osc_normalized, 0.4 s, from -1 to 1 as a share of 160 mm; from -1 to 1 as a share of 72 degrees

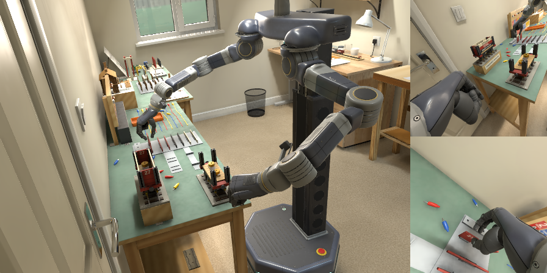R 618 -247 88, 0 0 -100, 100 0 0, 18, tips 15 30 124, 24 62 125, 6 63 126, -10 40 66, -22 39 59. L 432 469 145, 2 -39 -92, -84 49 -23, 0, tips 21 -44 81, 17 -48 125, 6 -44 74, -10 -40 66, -22 -39 60. Base. Camera 692 1175 719, -22 -87 -43, -95 29 -11

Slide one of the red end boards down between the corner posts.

[-0.002, 0.000, -0.015, 0.000, 0.000, 0.000, 0.63, 0.000, 0.000, 0.000, 0.000, 0.000, 0.000, 0.000, 0.000, 0.000, 0.000, 0.000, 0.000, 0.000, 0.000, 0.000, 0.000, 0.000, 0.000, 0.000, 0.000, 0.000, 1.00, 0.000, 0.000, 0.000, 0.000, 0.000, 0.000, 0.000, 0.000, 0.000, 0.000, 0.000, 0.000, 0.000, 0.000, 0.000, 0.000, 0.000, 0.000]
